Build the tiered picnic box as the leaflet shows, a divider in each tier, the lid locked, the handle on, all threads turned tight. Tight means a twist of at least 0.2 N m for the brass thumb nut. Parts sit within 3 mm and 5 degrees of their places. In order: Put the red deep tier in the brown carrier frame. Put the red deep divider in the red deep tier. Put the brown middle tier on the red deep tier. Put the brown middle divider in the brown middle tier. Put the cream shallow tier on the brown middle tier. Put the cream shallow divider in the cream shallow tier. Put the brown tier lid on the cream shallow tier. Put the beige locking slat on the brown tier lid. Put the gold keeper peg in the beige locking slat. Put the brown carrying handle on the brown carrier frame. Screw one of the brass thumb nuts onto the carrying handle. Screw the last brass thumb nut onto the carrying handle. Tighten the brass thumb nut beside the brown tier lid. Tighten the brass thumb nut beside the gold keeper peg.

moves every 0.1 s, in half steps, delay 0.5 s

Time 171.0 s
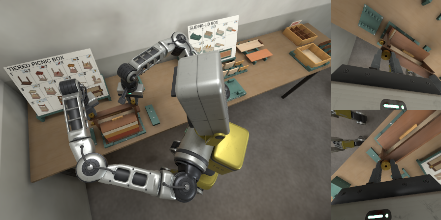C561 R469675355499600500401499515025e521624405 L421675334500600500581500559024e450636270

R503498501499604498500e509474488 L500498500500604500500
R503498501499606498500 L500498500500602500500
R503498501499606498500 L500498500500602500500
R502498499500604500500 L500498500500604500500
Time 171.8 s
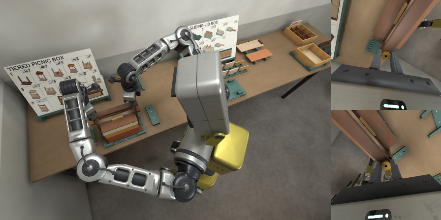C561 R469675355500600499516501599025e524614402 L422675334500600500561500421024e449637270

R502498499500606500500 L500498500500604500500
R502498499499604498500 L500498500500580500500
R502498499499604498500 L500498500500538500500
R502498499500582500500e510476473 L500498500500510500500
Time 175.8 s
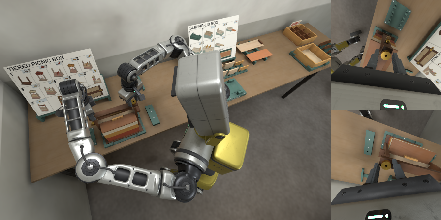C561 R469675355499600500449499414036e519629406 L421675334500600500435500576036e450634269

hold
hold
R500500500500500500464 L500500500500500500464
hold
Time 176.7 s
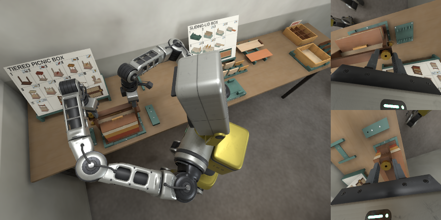C561 R469675355499600500528500404036e518633407 L421675334500600500400500506036e450632269

R500500500500600500500 L500500500500608500500
R500500500500604500500 L500500500500610500500
R500500500499604498500e506480498 L500500500500610500500
R500500500499604498500 L500500500500612500500
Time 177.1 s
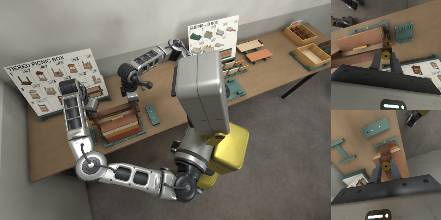C561 R469675355499600500526500403025e518633407 L421675334500600500400500508024e450632269

R501500502500606500500 L502500499500612500500
R501500502500604500500 L502500499500610500500
R501500502500604500500 L502500499500610500500
R501500502500604500500e507478495 L500500500500612500500
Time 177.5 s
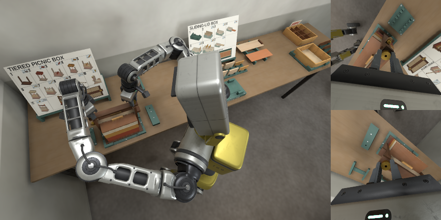C561 R469675355499600500467500405024e519630406 L421675334500600499424500565024e450633269

R501500502500604500500 L500500500500612500500
R501500502500606500500 L500500500500610500500
R501500502498606501500 L499500498500610500500
R503500501498604501500e511478494 L499500498500612500500
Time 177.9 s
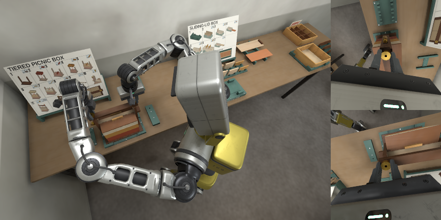C561 R469675355499600500406500465024e520626406 L421675334500600500508500600024e450634269

R503500501499604498500 L499500498500612500500
R503500501499604498500 L499500498500610500500
R503500501499604498500 L499500498500610500500
R503500501499604498500e509474490 L499500498500610500500
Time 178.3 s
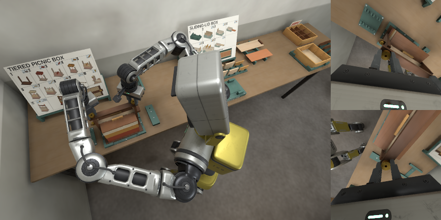C561 R469675355500600500409499542024e521622405 L421675334500600500579500561024e450635269

R503500501499604498500 L499500498500612500500
R502500499499604498500 L499500498500612500500
R502498499497604499500 L497500499500610500500
R502498499498604501500 L497500499500610500500
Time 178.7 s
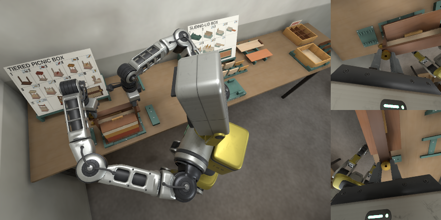C561 R469675355499600500466500594024e522618403 L422675334500600500598500482024e449637269

R502498499500604500500e510470482 L497500499500610500500
R502498499500604500500 L497500499500610500500
R502498499500604500500 L498500501500612500500
R502498499497604499500 L498500501500604500500
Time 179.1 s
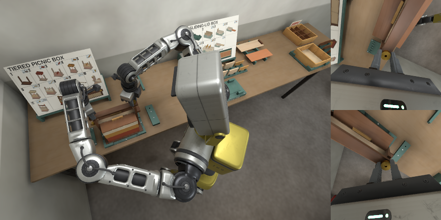C561 R469675355500600500542500591024e524612401 L422675334500600500552500415024e449637269

R501498497497604499500 L498500501501564502500
R501498497500598500500e511470471 L498498501501522502500
R502498499500560500500 L498498501500504500500
R500498500500520500500
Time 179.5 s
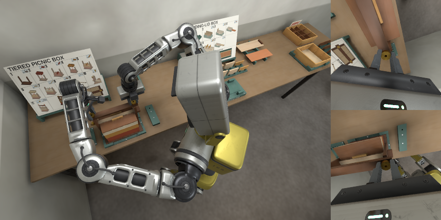C561 R469675355500600500590500543024e526607397 L422675334501600500483500402024e449638270

hold
R500498500500500500500
R500498500500500500512 L500498500501498502512
hold
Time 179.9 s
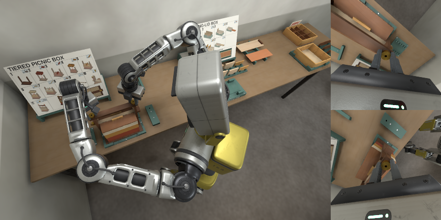C561 R469675355499600500591500459024e528601392 L422675334500600500430500429024e449638270

L500500500500500500500
hold
R500502500500492500500 L500500500500492500500
R500502500500454500500 L500500500500454500500
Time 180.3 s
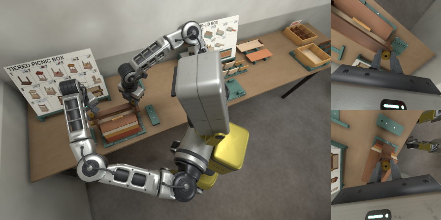C561 R469675355499600500587500451024e528600391 L422675334501600500429500429024e449638270

R500500500500412500500 L500500500500412500500
R501500502500394500500 L501500502500392500500
R500500500502390499500 L501500502500390500500
R500500500502388499500 L500500500500390500500
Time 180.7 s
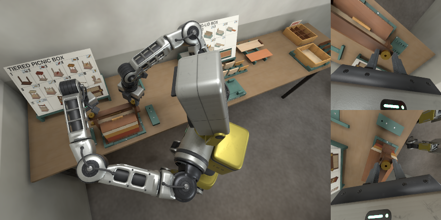C561 R469675355499600500587501451036e528600391 L421675334500600500430500429036e449638270

R500500500500388500500e491524518 L499500498500388500500
R500500500500390500500 L500500500500388500500
R500500500501390502500 L500500500500390500500
R500500500500390500500 L500500500500390500500
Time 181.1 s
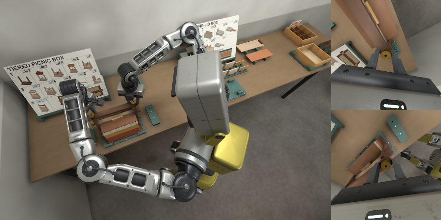C561 R469675355499600499600501493036e527605396 L421675334500600500467500406036e449638270

R500500500500390500500 L500500500500388500500e502492495
R500500500500390500500 L500500500500388500500
R500500500500388500500e494520508 L500500500500390500500
R500500500500388500500 L500500500501390502500
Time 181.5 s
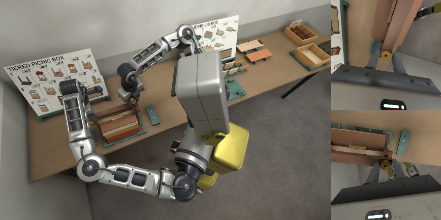C561 R469675355500600500564500577036e525611400 L422675334500600500557500418036e449638270

R500500500501390502500 L500500500501390502500
R500502500501390502500 L500500500500390500500
R500502500500390500500 L500500500500388500500
R500500500500390500500e493516505 L500500500500388500500
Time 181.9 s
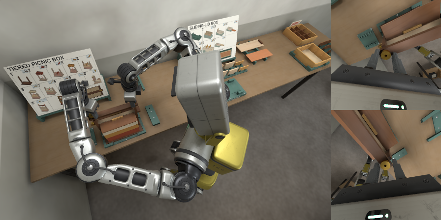C561 R469675355500600500487500599036e523617403 L422675334500600500599500487036e449636270

R500500500500390500500 L500500500500390500500
R500500500502388499500 L500500500500390500500
R500500500502388499500 L500500500500388500500
R499500498500390500500 L500500500500388500500
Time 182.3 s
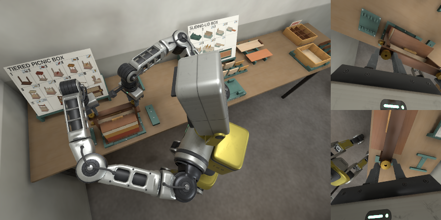C561 R469675355499600500417499556036e521622405 L421675334500600500576500565036e450636269

R499500498500390500500e497514503 L500500500500390500500
R500500500500388500500 L500500500500390500500
R500500500500388500500 L500500500500390500500
R500500500500390500500 L500500500500390500500
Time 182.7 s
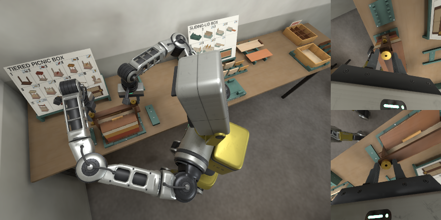C561 R469675355500600500403500476036e520626406 L421675334500600500503500600036e450635269

R500500500501398502500 L500500500500396500500e504488499
R500502500501436502500 L500500500500434500500
R501502502502476499500
hold
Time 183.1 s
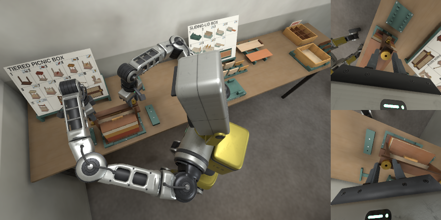C561 R469675355500600500453500412036e519630407 L421675334500600500428500569036e450634269

hold
L500502500500500500500
R500500500500502500464 L500502500500500500464
hold
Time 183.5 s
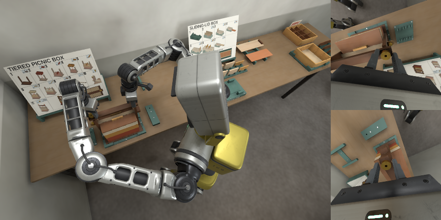C561 R469675355499600499519500402036e518633407 L421675334500600500400500507036e450632269

R500500500
hold
R500500500500524500500e504490501 L500500500500524500500
R500500500498566501500 L500500500500570500500
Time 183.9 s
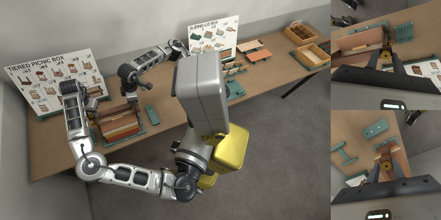C561 R469675355500600500521500402036e517633407 L421675334500600500400500506036e450632269

R501500502498596501500 L500500500500600500500
R501500502498604501500 L500500500500610500500
R501500502498606501500 L500500500500610500500
R499500503498606501500e508478499 L500498500500610500500
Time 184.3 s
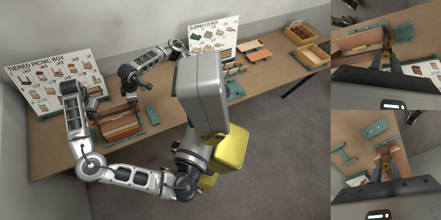C561 R469675355500600500521500402024e517633407 L421675334500600500400500506024e450632269

R501500502498606501500 L500498500500610500500
R501500502500608500500 L500498500500612500500
R501500502500608500500 L500498500500612500500
R501500502498606501500 L500498500500610500500
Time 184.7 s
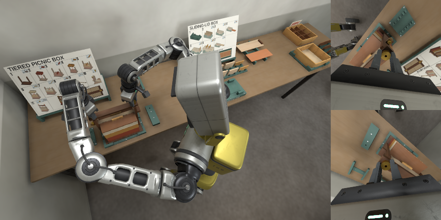C561 R469675354499600500460500408024e518631406 L421675334500600500424500565024e450634269

R501500502498606501500 L500498500500610500500
R501500502500606500500e509476495 L500498500500612500500
R501500502500606500500 L500498500500612500500
R501500502500606500500 L500498500500610500500
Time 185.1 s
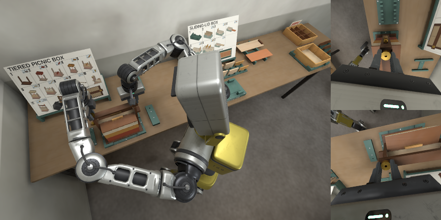C561 R469675354500600500406500465024e519626406 L421675334500600500497500600024e450635269

R503500501499608498500 L500498500500610500500
R503500501499608498500e510476492 L499498498500610500500
R503500501497606499500 L499498498500612500500
R503500501498606501500 L499498498500612500500
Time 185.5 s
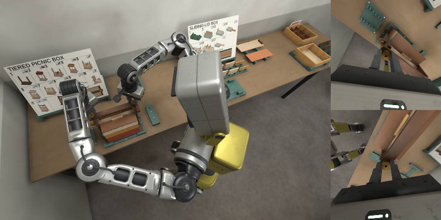C561 R469675354499600500410499543024e521623405 L421675334500600500572500569024e449636269

R503500501500606500500 L499498498500610500500
R503500501499608498500e508472487 L499498498500610500500
R503500501499610498500 L499498498500610500500
R501498502500612500500 L499498498500612500500
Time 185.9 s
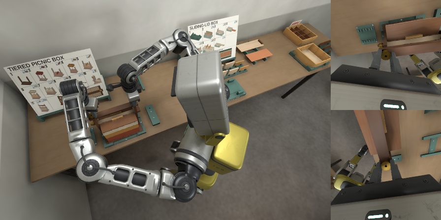C561 R469675355500600500459500591024e522618403 L422675334500600500600500503024e449637270

R501498502500604500500 L500498500500612500500
R501500502499588498500 L500498500500612500500
R501500502499570498500 L498498501500604500500
R500500500500554500500 L499498498500592500500
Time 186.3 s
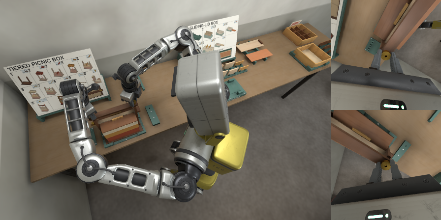C561 R469675355500600500544501590026e524613401 L422675334500600500562500421024e449638270

R502500499502534499500e506484487 L501498497500574500500
R502500499500516500500 L501498497500554500500
R500500500 L501498497500534500500
L499500498498516501500
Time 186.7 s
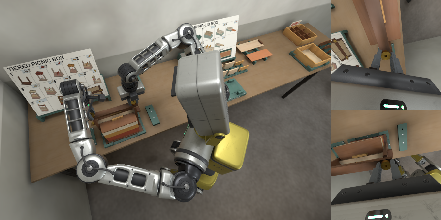C561 R469675355499600499593501537025e526608398 L422675334500600500484500401024e449638270

hold
hold
R500500500500502500514 L499500498500498500515
hold
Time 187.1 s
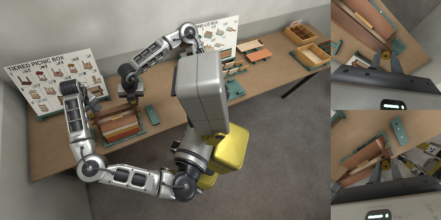C561 R469675355499600500599501511026e527605396 L421675334500600500435500424026e449639270

hold
hold
R500498500 L501498502
R500488500 L500488500
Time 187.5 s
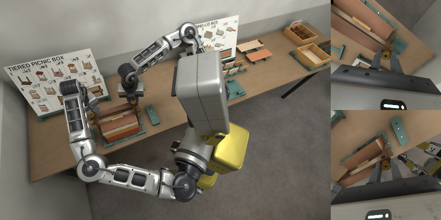C561 R469675355499600499599501511026e527606396 L422675334500600500430500429025e449639270

R502476499 L502476499
R505462502 L505460496e506472500
R510450505 L511452488e507458491
R528450514 L524454471e505460466
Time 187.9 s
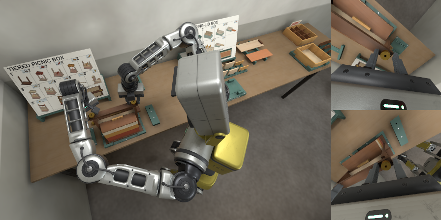C561 R469675355499600499600501510040e527606396 L421675334500600500430500428040e449639270

R546458522 L538462457e504464446
R548466523 L540470456e504472446
R541472520 L534476463e506478456
R526480514 L524486472e507480470
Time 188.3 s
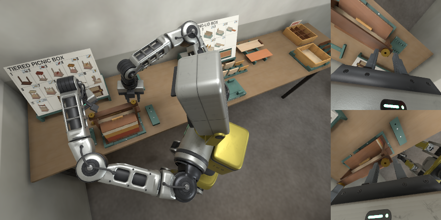C561 R470669355499600499600501510040e528604396 L422669333500600500430500428040e450635270

R516488509 L516490484e506484481
L506494494e504490492
R503500501
hold
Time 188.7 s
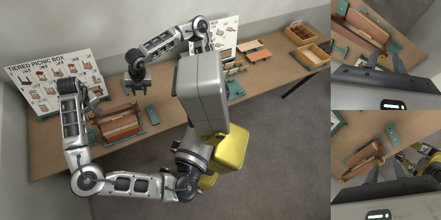C561 R479660359499600499600501510040e537600400 L430661325499600500430500428040e451627260

R500500500
hold
hold
hold
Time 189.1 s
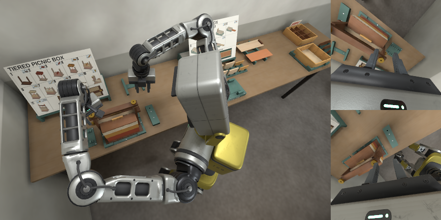C561 R482658361499600499600501510040e541600402 L432659322500600500430500428040e452624255

hold
hold
hold
hold
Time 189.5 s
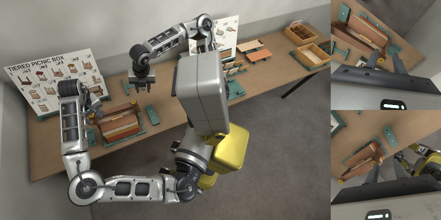C561 R482658361499600499600501510040e541600402 L432659322500600500430500428040e452624255

hold
hold
hold
hold
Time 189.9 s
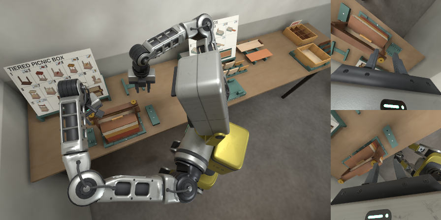C561 R482658361499600499600501510040e541600402 L432659322500600500430500428040e452624255

done
